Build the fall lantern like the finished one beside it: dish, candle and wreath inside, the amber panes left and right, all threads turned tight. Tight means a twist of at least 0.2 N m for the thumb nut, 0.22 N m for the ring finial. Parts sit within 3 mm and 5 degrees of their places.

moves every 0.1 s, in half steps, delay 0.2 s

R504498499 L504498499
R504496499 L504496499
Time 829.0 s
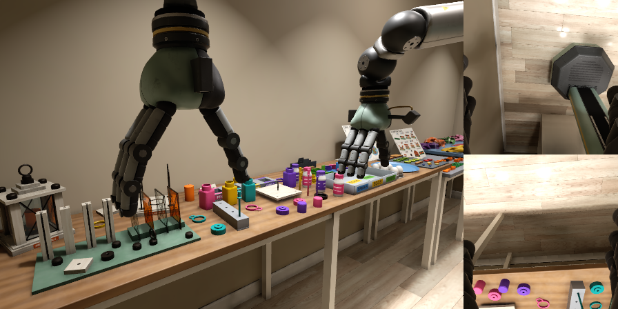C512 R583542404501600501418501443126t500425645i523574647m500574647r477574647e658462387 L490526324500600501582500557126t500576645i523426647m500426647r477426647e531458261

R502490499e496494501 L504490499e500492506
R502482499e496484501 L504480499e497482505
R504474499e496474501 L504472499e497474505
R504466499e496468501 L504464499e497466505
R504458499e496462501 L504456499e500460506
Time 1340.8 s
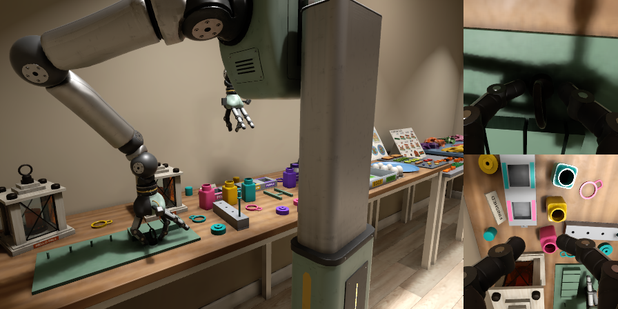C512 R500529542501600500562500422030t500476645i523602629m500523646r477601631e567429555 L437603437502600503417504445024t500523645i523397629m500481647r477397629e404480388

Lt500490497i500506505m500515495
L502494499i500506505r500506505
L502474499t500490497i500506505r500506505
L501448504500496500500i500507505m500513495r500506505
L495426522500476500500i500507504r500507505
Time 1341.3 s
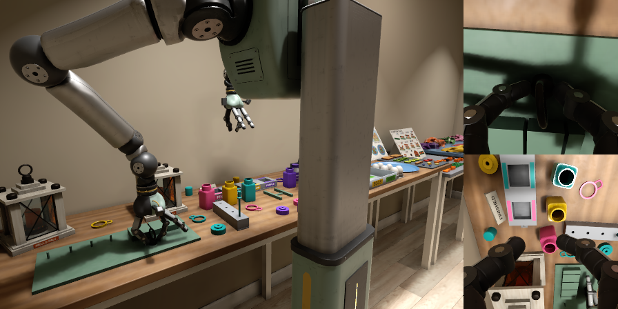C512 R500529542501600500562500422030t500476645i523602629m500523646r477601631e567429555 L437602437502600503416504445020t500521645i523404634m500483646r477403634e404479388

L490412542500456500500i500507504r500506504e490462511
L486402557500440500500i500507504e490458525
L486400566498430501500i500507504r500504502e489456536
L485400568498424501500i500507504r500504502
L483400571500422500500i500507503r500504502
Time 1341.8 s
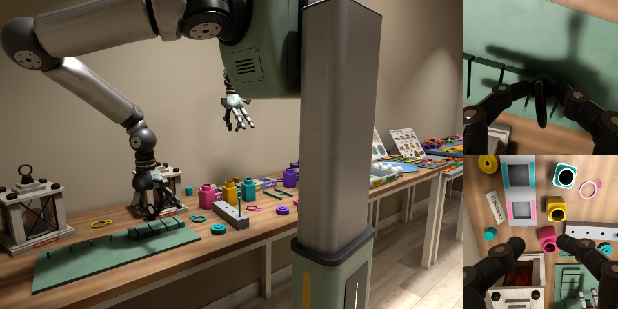C512 R500529542501600500562500422030t500476645i523602629m500523646r477601631e567429555 L434580447502600504441504419019t500521645i523414641m500483646r477412640e402468390

L482408575500430500500i500505503r500505502
L481422579499438498500
L477436595499434498500i500502501r500505502e505454583
Re498502501 L474452606498426501500r500504502e513458598
L472464615499424502500e521462606
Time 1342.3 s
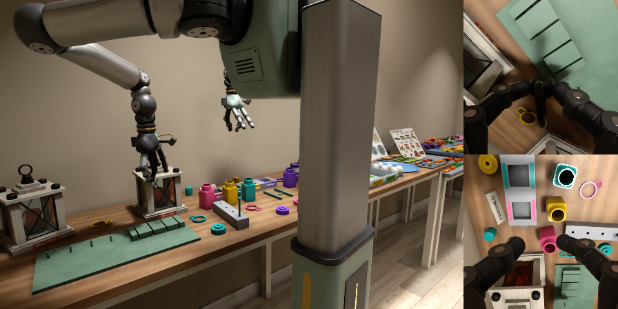C512 R500529542501600500562500422030t500476645i523602629m500523646r477601631e567429555 L429557467500600505502505400019t500521645i523421645m500483646r477419643e401458405

L473474617501426502500e527474603
L473482610501430502500e532490597
L476488599502436499500e535502586
L481496571502452501500
L488498542502470501500
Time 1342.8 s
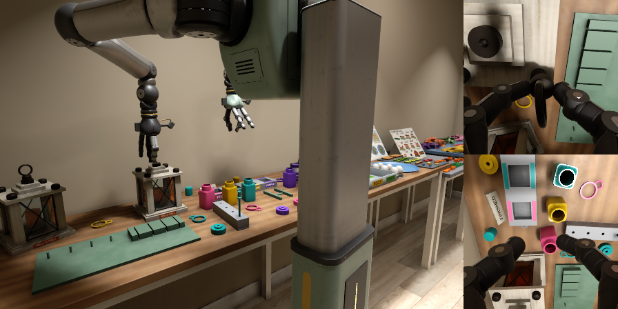C512 R500529542500600500562500422030t500476645i523602629m500523646r477601631e567429555 L421549498498600503565504424019t500520645i523423645m500483646r477422645e409453431

L495500520501486502500
L496500507
hold
L499498498502500499500
L501498498
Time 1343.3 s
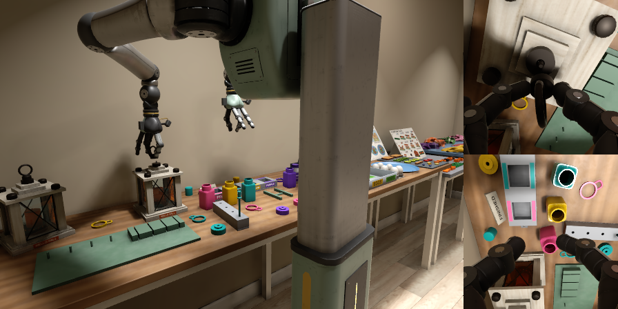C512 R500529542500600500562500422030t500476645i523602629m500523646r477601631e567429555 L419549507496600502578504438019t500520645i523423645m500483646r477422645e412454437

hold
hold
hold
L501498496
hold
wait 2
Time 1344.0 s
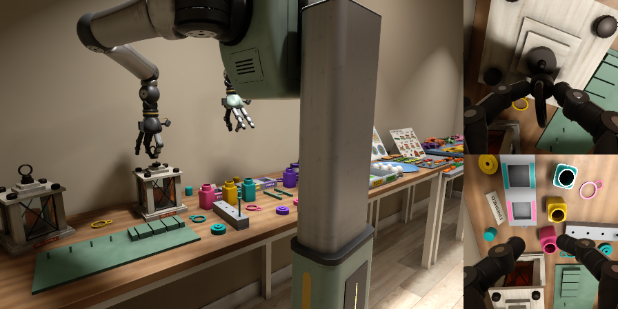C512 R500529542500600500562500422030t500476645i523602629m500523646r477601631e567429555 L419549507497600503578504438019t500520645i523423645m500483646r477422645e412454436

L505504505500486500500
L511510512500474500500
L511512512500474500500
L508510508500482500500
L505510503500490500500
L501510498
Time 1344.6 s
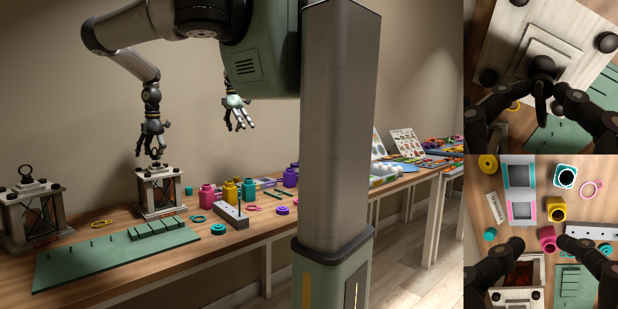C512 R500529542500600500562500422030t500476645i523602629m500523646r477601631e567429555 L420551510497600502587504451019t500520645i523423645m500483646r477422645e414457439

L501510496
L501510496
hold
hold
L501502496
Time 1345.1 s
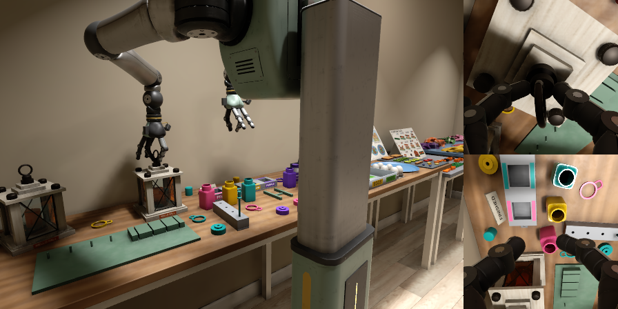C512 R500529542500600500562500422030t500476645i523602629m500523646r477601631e567429555 L421554510497600502588504453019t500520644i523423645m500483646r477422645e414458440

hold
L501502496500508500500t500488495i500498499m500518493r500498499
L501500496500548500500t500479490i500496498m500531484r500496498
L503498495500590500500t500470484m500542473r500497499e500478506
L501498496500610500500i500499500m500543472r500499500
L501498496500614500500i500501501m500544471r500502501
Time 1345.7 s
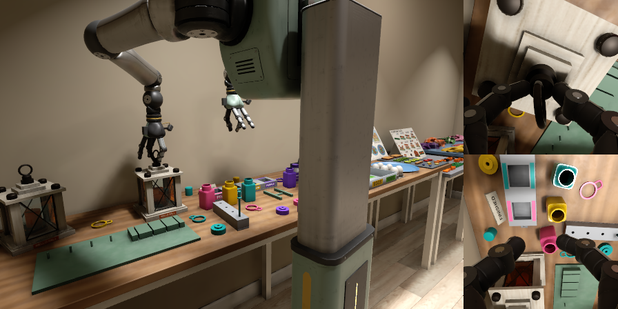C512 R500529542500600500562500422030t500476645i523602629m500523646r477601631e567429555 L421554510497600503568504427018t500519644i523420644m500483646r477419644e414456440

L501502496500614500500i500502501e504478507
L500508494500614500500t500481491m500534479
L501508496500614500500t500484493m500531482e509478512
L499508496498616501500t500486494i500499499m500528484r500499499e516474521
L499508496498614501500t500490497i500497499m500523489r500497499e516478521
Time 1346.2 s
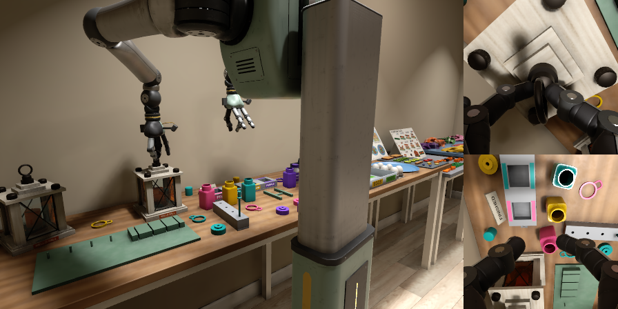C512 R500529542500600500562500422030t500476645i523602629m500523646r477601631e567429555 L421553510500600505470505405008t500513641i523421645m500488645r477421645e414448440

L499508496500614500500t500494498i500495498m500517492r500495498e519482524
L497508497500612500500t500497500i500494497m500511496r500494497
L497508497500616500500t500501501i500493496m500504498r500494496e516496521
L498508499500614500500t500502501i500492495m500503499r500492495e510510516
L499510498500614500500t500502501i500492495r500492495e507514513
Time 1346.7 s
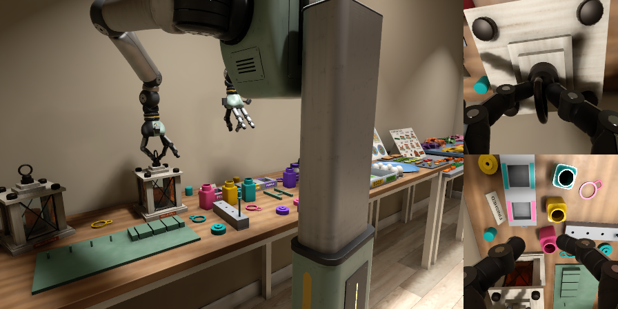C512 R500529542500600500562500422030t500476645i523602629m500523646r477601631e567429555 L421552510503600502402503480009t500514642i523415642m500487645r477416642e418442444

L499508498500616500500i500493496r500493495e507516513
L500508500500616500500i500495497r500495497e508522514
L500508500500614500500i500497498r500496498e505522511
L502508499500614500500r500497498e507514513
L501508498500614500500i500499499e509504512
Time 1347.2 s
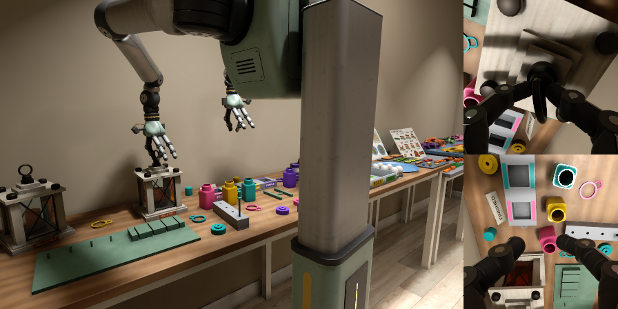C512 R500529542500600500562500422030t500476645i523602629m500523646r477601631e567429555 L421553510502600498435503576010t500514642i523406636m500486645r477405636e419444446

L501508498500614500500i500499499r500498498e506504509
L501508498500614500500r500499499e504510507
L501508498500616500500e503504505
L503508497500614500500e503506505
L503508497500614500500e501508502
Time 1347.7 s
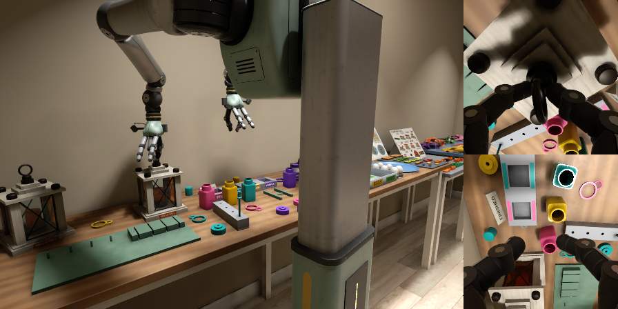C512 R500529542500600500562500422030t500476645i523602629m500523646r477601631e567429555 L421553510499600497535503594011t500514642i523405635m500486645r477404634e420443447

L503508497500612500500e501506502
L503508497500614500500e498508499
L503508497500614500500
L503508497499606498500
L503508497499566498500
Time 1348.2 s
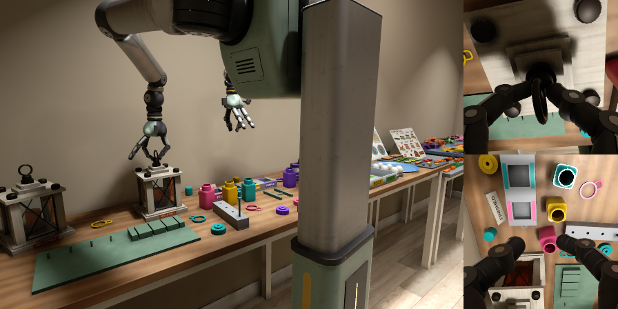C512 R500529542500600500562500422030t500476645i523602629m500523646r477601631e567429555 L421553510496600500599504516011t500514642i523405635m500486645r477404634e419442446

L503508495500526500500
hold
hold
L501508498499502498500t500501501m500503500
L501508498499504498500m500501500
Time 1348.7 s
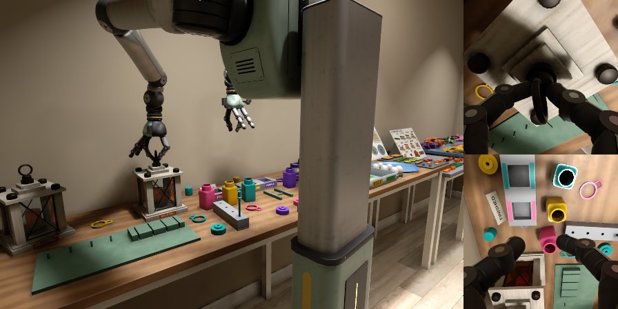C512 R500529542500600500562500422030t500476645i523602629m500523646r477601631e567429555 L421553510496600501599504485011t500515642i523405635m500486645r477404634e420440446

L501508498500506500500t500501500m500499500
L503508497500500500500
L501508498500458500500m500499500
L501506498500412500500t500502500m500498500
L501506496500390500500t500505501m500496501
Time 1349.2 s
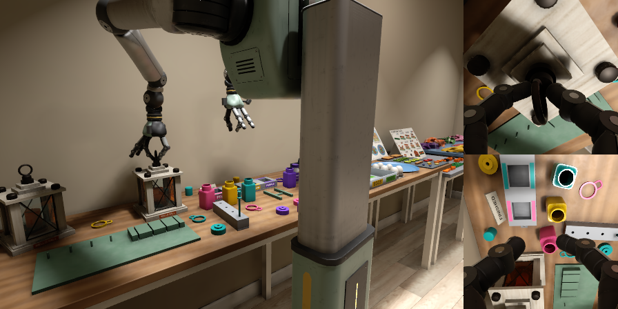C512 R500529542500600500562500422030t500476645i523602629m500523646r477601631e567429555 L421553510496600501600504493012t500515641i523405635m500485644r477404634e420441446

L501506496500386500500t500509502i500498498m500492501r500498498
L501504496500384500500t500512503i500495496m500490502r500496497
L501502498500386500500t500513503i500494496m500490502r500495496
L501500498500386500500t500508502i500495496m500495501r500496497
L501498498500386500500t500502501m500499501r500497498
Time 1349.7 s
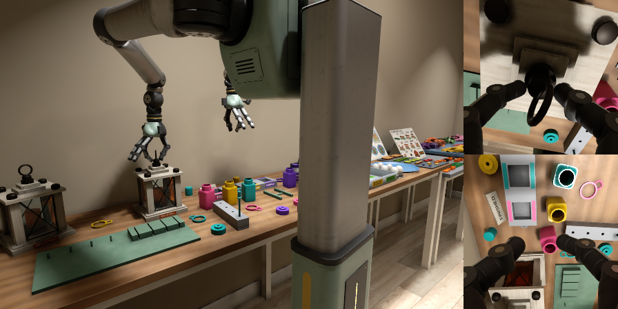C512 R500529542500600500562500422030t500476645i523602629m500523646r477601631e567429555 L421554510498600498557503582032t500525644i523401632m500475646r477400632e418449445

L501498496501388502500e498518501
L501500496500386500500i500499499m500502500e501506502
L501500498500386500500e503500503
L501500498500388500500t500499500m500501500r500499499
L501498498500388500500e499506496
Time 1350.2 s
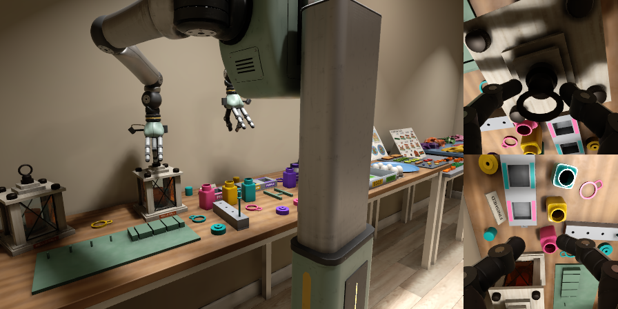C512 R500529542500600500562500422030t500476645i523602629m500523646r477601631e567429555 L421554510501600498457503590035t500527645i523398629m500475647r477399630e417453444

L499498496500386500500
L499496498500388500500e497506497
L501500496500388500500r500498498
L501498496500388500500e496510491
L501500496500388500500e497502497
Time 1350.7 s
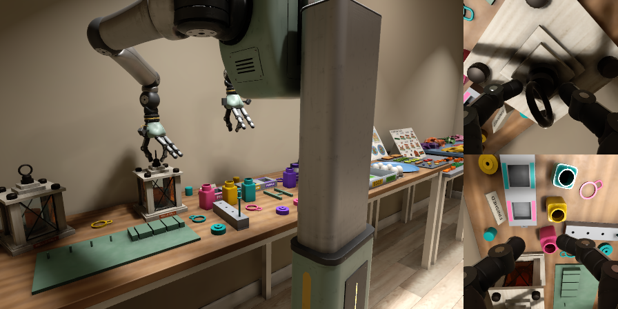C512 R500529542500600500562500422030t500476645i523602629m500523646r477601631e567429555 L421554511503600501400503508034t500527645i523398629m500475647r477399630e415456441

L501498498500388500500
L503498497500388500500e498506501
L501498496500386500500
L499496498500388500500e501504502
L501500496500390500500e502502501
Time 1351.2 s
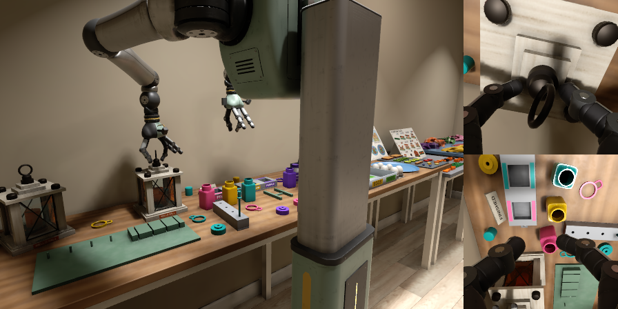C512 R500529542500600500562500422030t500476645i523602629m500523646r477601631e567429555 L421554510501600504444504417034t500527645i523398629m500475647r477399631e413457439

L502498499500388500500e505496505
L503498497500386500500e505494511
L503498497500388500500e505502511
L501498498500388500500
L501500498500396500500e506522507
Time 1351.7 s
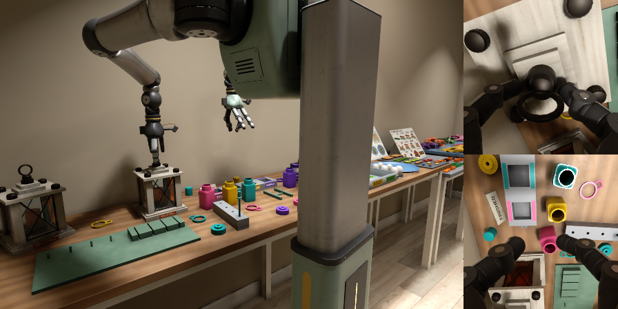C512 R500529542500600500562500422030t500476645i523602629m500523646r477601631e567429555 L421554510498600504543504410034t500527645i523398629m500475647r477399631e414456439

L499500496501434502500
hold
L501498498
hold
hold
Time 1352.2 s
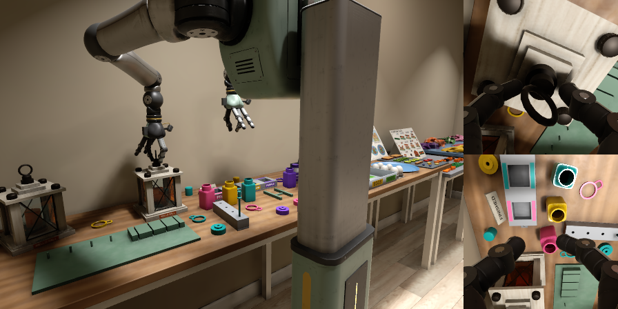C512 R500529542500600500562500422030t500476645i523602629m500523646r477601631e567429555 L421554510496600503581504442034t500527645i523398629m500475647r477399631e414459439

hold
Lt500497500m500504500r500498498
Lt500494500m500507500
Lt500490500m500505500
Lt500496500m500505500r500498498
Lt500495500m500505500
Lt500490496i500502502m500518493r500499499
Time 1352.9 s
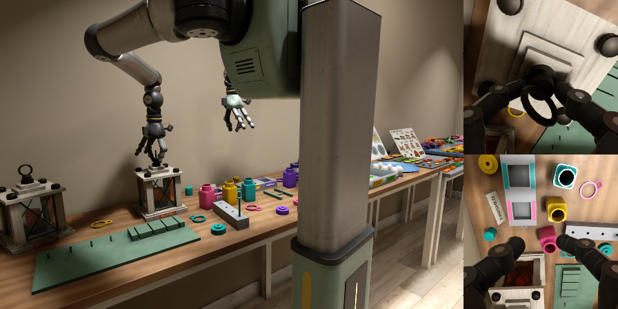C512 R500529542500600500562500422030t500476645i523602629m500523646r477601631e567429555 L421554510496600503581504441023t500521645i523398629m500481647r477400631e414459440

Lt500478490i500505504m500534482r500502501
Lt500471484i500506505m500542472r500505504
L501498496500526500500t500473486i500506505m500539476r500506505
L501496496500574500500t500473486i500506505m500539476r500505504
L499496496500606500500i500507505m500540475r500503502e501474504
L499496496501618498500t500472486i500507505m500541475r500503502
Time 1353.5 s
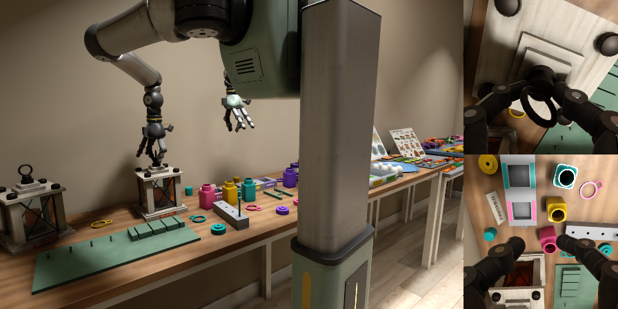C512 R500529542500600500562500422030t500476645i523602629m500523646r477601631e567429555 L421554510497600503572504430018t500519644i523404634m500483646r477407637e414458439

L499496498500620500500i500507504
L499496498500620500500i500507504r500503502e507472513
L499496498500620500500i500507504
L499496498500618500500t500473486i500507504
L499496498502620499500i500507503e515468519
